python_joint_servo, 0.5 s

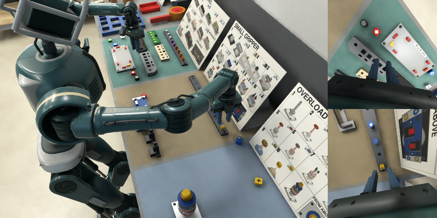R joints 91 19 -105 60 -82 78 -50, 586 -136 69, 0 0 -100, 100 0 0, 27. L joints 116 91 -119 113 -92 87 -127, 350 448 109, 0 0 -100, -52 86 0, 20. Torso joints 410. Base. Camera 200 -889 938, 14 71 -69, 96 -26 -7
right.servo_j([1.594, 0.329, -1.833, 1.053, -1.426, 1.365, -0.868])
right.gripper.move(0.027)
left.servo_j([2.032, 1.594, -2.083, 1.968, -1.601, 1.526, -2.219])
left.gripper.move(0.020)
torso.move(0.410)
base.move(0.000, 0.000, 0.000)

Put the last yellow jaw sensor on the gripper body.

right.servo_j([1.539, 0.320, -1.846, 1.036, -1.453, 1.306, -0.878])
